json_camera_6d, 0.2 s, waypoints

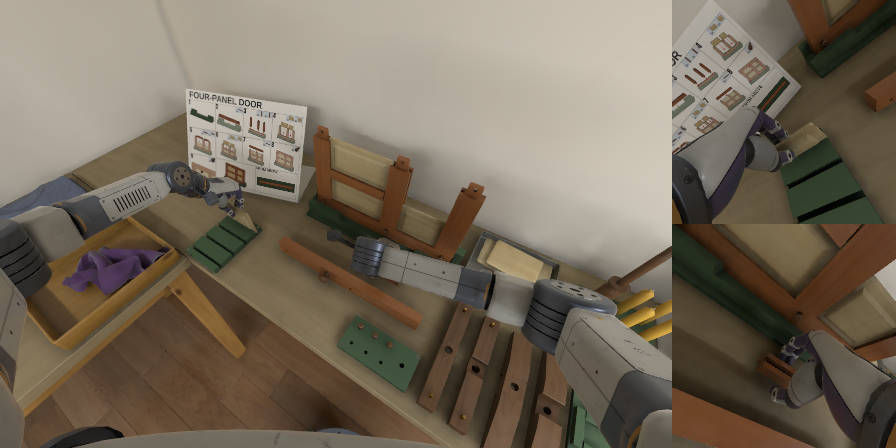R 114 117 786, 0 64 77, 56 -63 53, 42, tips 16 18 124, 23 75 126, 6 75 125, -10 41 66, -21 39 60. L -295 -39 834, 0 64 77, -56 64 -53, 5, tips 15 -37 125, 21 -57 126, 3 -57 126, -10 -40 66, -22 -39 59. Base. Head 4 50. Camera 697, 0 -64 -77
{"right": {"position": [0.114, 0.117, 0.786], "rotation": [-0.826, -0.435, 0.359, 0.564, -0.634, 0.529], "gripper": 0.042, "thumb": [0.016, 0.018, 0.124], "index": [0.023, 0.075, 0.126], "middle": [0.006, 0.075, 0.125], "ring": [-0.010, 0.041, 0.066], "little": [-0.021, 0.039, 0.060]}, "left": {"position": [-0.295, -0.039, 0.834], "rotation": [0.828, 0.429, -0.362, -0.561, 0.638, -0.528], "gripper": 0.005, "thumb": [0.015, -0.037, 0.125], "index": [0.021, -0.057, 0.126], "middle": [0.003, -0.057, 0.126], "ring": [-0.010, -0.040, 0.066], "little": [-0.022, -0.039, 0.059]}, "base": [0.000, 0.000, 0.000], "head": [0.071, 0.874]}

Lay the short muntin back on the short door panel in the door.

{"right": {"position": [0.114, 0.117, 0.786], "rotation": [-0.826, -0.435, 0.359, 0.564, -0.634, 0.528], "gripper": 0.020, "thumb": [0.017, 0.035, 0.125], "index": [0.021, 0.068, 0.126], "middle": [0.004, 0.068, 0.127], "ring": [-0.010, 0.041, 0.066], "little": [-0.021, 0.039, 0.060]}, "left": {"position": [-0.295, -0.038, 0.834], "rotation": [0.828, 0.428, -0.362, -0.560, 0.634, -0.533], "gripper": 0.000, "thumb": [0.015, -0.058, 0.117], "index": [0.021, -0.049, 0.124], "middle": [0.004, -0.048, 0.122], "ring": [-0.010, -0.040, 0.065], "little": [-0.020, -0.039, 0.059]}, "base": [0.000, 0.000, 0.000], "head": [0.071, 0.874]}
